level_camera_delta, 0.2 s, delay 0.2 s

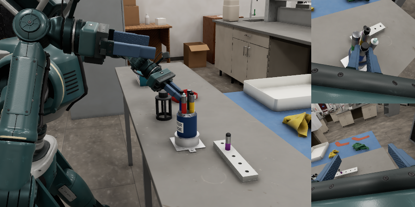R -24 103 611, 97 20 12, 11 3 -99, 110. L 75 367 1077, 70 55 -46, -55 1 -83, 16. Base. Camera 553, -1 34 94, 100 4 0

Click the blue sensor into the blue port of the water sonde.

R503501500500500500500 L501505500500500503484 B500500500
